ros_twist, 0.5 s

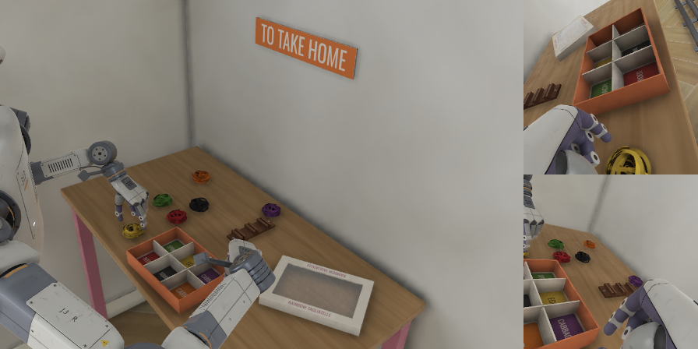R 521 -80 128, -15 40 -91, 40 86 31, 5, tips 15 32 125, 15 62 125, 7 43 74, -10 40 66, -22 39 59. L 331 300 43, -6 -5 -100, -71 71 0, 48, tips 15 -4 124, 15 -89 126, 6 -44 75, -10 -40 66, -22 -39 59. Base. Camera 288 -907 905, 30 81 -51, 94 -33 3

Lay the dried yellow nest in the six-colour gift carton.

right_twist: {linear: {x: 0.000, y: 0.000, z: 0.000}, angular: {x: 0.00, y: 0.00, z: 0.00}}
right_gripper: {position: 0.005}
right_thumb: {thumb_x: 0.000, thumb_y: 0.000, thumb_z: 0.000}
right_index: {index_x: 0.000, index_y: 0.000, index_z: 0.000}
right_middle: {middle_x: 0.000, middle_y: 0.000, middle_z: 0.000}
right_ring: {ring_x: 0.000, ring_y: 0.000, ring_z: 0.000}
right_little: {little_x: 0.000, little_y: 0.000, little_z: 0.000}
left_twist: {linear: {x: 0.000, y: 0.001, z: -0.046}, angular: {x: 0.00, y: 0.00, z: 0.00}}
left_gripper: {position: 0.043}
left_thumb: {thumb_x: 0.000, thumb_y: -0.010, thumb_z: 0.000}
left_index: {index_x: 0.001, index_y: 0.007, index_z: -0.002}
left_middle: {middle_x: 0.000, middle_y: 0.000, middle_z: 0.000}
left_ring: {ring_x: 0.000, ring_y: 0.000, ring_z: 0.000}
left_little: {little_x: 0.000, little_y: 0.000, little_z: 0.000}
cmd_vel: {linear: {x: 0.000, y: 0.000}, angular: {z: 0.000}}
